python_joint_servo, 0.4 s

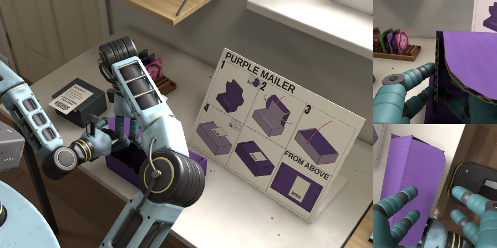R joints 132 13 -99 78 -55 105 47, 428 -36 226, 3 -14 -99, -95 -31 1, 44, tips 18 -30 131, 19 30 131, -19 31 131, -19 -30 131. L joints 128 25 -128 139 -152 90 39, 491 92 118, 97 3 -23, 4 -100 2, 0, tips 19 8 129, 19 -4 130, -19 -5 130, -19 7 129. Torso joints 453. Base. Camera -134 -631 1061, 55 45 -70, 63 -78 0
right.servo_j([2.299, 0.218, -1.728, 1.368, -0.968, 1.838, 0.812])
right.gripper.move(0.044)
right.move_thumb(0.018, -0.030, 0.131)
right.move_index(0.019, 0.030, 0.131)
right.move_middle(-0.019, 0.031, 0.131)
right.move_ring(-0.019, -0.030, 0.131)
left.servo_j([2.241, 0.438, -2.230, 2.429, -2.647, 1.575, 0.689])
left.gripper.move(0.000)
left.move_thumb(0.019, 0.008, 0.129)
left.move_index(0.019, -0.004, 0.130)
left.move_middle(-0.019, -0.005, 0.130)
left.move_ring(-0.019, 0.007, 0.129)
torso.move(0.453)
base.move(0.000, 0.000, 0.000)

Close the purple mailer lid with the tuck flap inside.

right.servo_j([2.156, 0.108, -1.782, 1.068, -0.913, 1.802, 0.944])
left.servo_j([2.240, 0.439, -2.231, 2.430, -2.652, 1.576, 0.693])
left.move_thumb(0.019, -0.016, 0.114)
left.move_index(0.019, 0.032, 0.100)
left.move_middle(-0.019, 0.032, 0.098)
left.move_ring(-0.019, -0.028, 0.101)
